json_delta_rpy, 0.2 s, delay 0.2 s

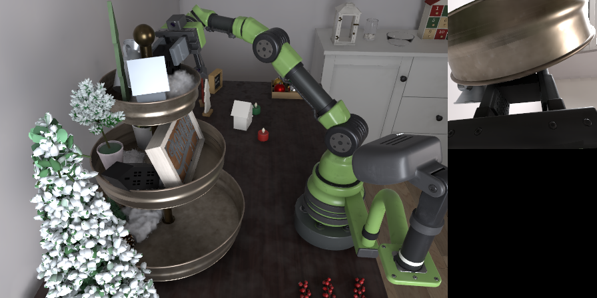R 394 -30 1199, 25 95 -17, -95 28 11, 36. Camera 204 700 1468, 8 -82 -57, -100 -9 -1

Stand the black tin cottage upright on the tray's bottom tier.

{"arm": {"position": {"x": -1.9, "y": -2.2, "z": 15.1}, "rotation": {"roll": 0.5, "pitch": 0.1, "yaw": -0.5}, "grip": 0.33}}
